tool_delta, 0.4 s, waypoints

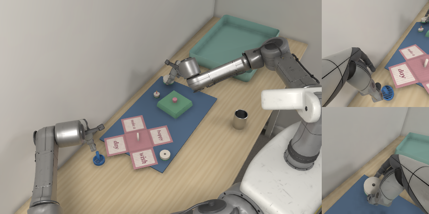R 34 1005 1192, -46 87 14, 28 -1 96, 29, tips 13 17 134, 16 78 135, 7 47 73, -11 44 65. L -261 942 757, 23 97 10, 41 0 -91, 20, tips 15 -24 122, 17 -74 123, 7 -47 80, -11 -43 71. Base. Camera 1850, 0 71 70, 100 1 0

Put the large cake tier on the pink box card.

R533453450501500500486t501512498i502488498m500501495r500502496 L500500500500500500499t500498500i500500500m500500501r500500501 B500500500
